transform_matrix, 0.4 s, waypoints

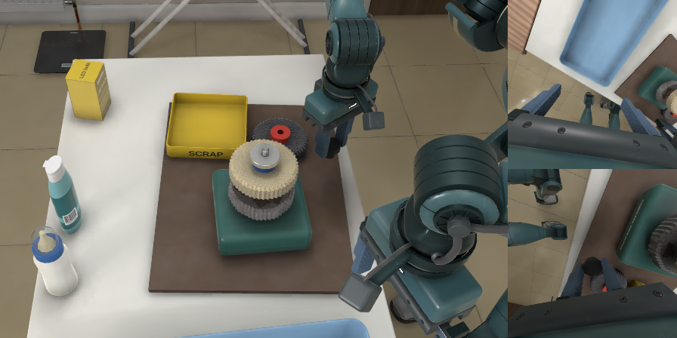R 392 -149 94, -1 0 -100, 98 21 -1, 32. L 543 198 253, 0 0 -100, 0 -100 0, 110. Base. Camera 813 379 804, -30 -57 -76, -91 42 5
right matrix: -0.214 0.977 -0.005 0.392 0.977 0.214 -0.004 -0.149 -0.002 -0.006 -1.000 0.094; gripper: 0.032
left matrix: 1.000 0.001 0.001 0.543 0.001 -1.000 -0.001 0.198 0.001 0.001 -1.000 0.253; gripper: 0.110
base: 0.000 0.000 0.000

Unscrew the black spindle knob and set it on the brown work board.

right matrix: -0.064 0.998 -0.005 0.391 0.998 0.064 -0.009 -0.149 -0.008 -0.006 -1.000 0.051; gripper: 0.029
left matrix: 1.000 0.001 0.000 0.543 0.001 -1.000 0.000 0.198 0.000 0.000 -1.000 0.253
